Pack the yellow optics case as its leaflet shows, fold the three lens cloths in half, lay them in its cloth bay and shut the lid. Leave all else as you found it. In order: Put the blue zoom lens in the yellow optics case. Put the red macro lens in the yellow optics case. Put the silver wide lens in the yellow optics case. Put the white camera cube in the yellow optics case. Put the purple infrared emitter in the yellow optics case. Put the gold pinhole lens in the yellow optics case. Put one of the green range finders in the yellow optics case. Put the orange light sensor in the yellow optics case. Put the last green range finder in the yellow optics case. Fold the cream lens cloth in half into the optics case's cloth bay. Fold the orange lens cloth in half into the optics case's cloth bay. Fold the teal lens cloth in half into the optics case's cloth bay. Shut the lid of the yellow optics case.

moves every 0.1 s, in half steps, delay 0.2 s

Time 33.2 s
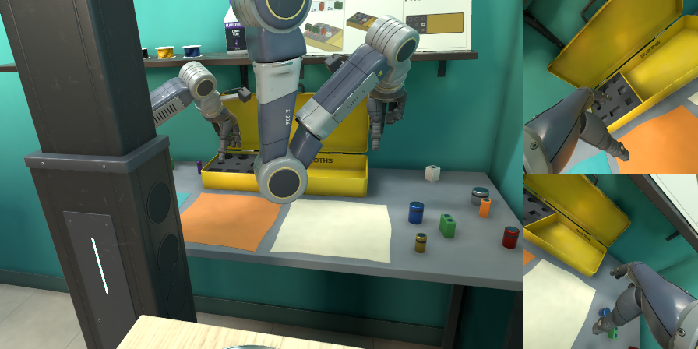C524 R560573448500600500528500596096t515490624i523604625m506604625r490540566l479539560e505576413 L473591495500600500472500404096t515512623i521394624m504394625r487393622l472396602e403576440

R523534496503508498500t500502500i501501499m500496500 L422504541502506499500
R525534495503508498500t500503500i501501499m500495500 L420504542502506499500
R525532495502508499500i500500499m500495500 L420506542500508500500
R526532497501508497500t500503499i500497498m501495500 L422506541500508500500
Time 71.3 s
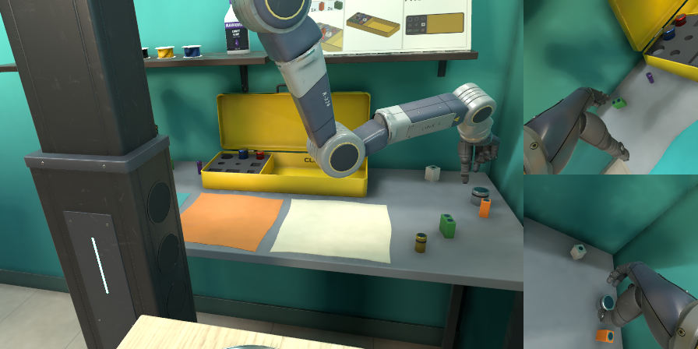C524 R626605467508600503562493578054t515512624i524581625m506581625r490540566l479539559e534568425 L402596534500600500449500414096t515512623i521394624m504394625r487393622l472396602e408575447

R503498498
hold
hold
hold
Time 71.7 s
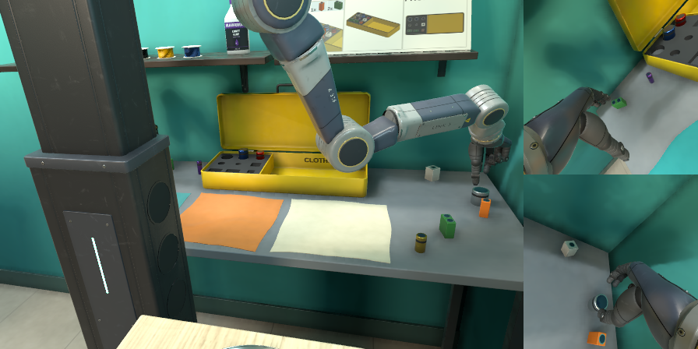C524 R630606466509600503563492577054t515512624i524581625m506581625r490540566l479539559e538567425 L402596534500600500449500414096t515512623i521394624m504394625r487393622l472396602e408575447

hold
R497498499
R496498500
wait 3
R500504496
R502510495t500501500m500499500
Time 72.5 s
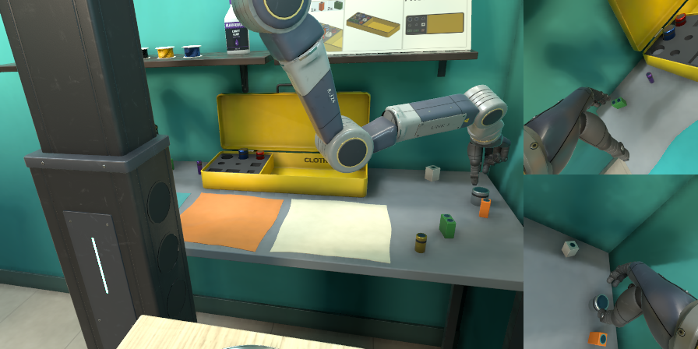C524 R630606466509600503563492578054t515512624i524581625m506581625r490540566l479539559e537567425 L402596534500600500449500414096t515512623i521394624m504394625r487393622l472396602e408575447

R505520493
R507526492t500502500i500499500
R503530494499502498500
R501530497
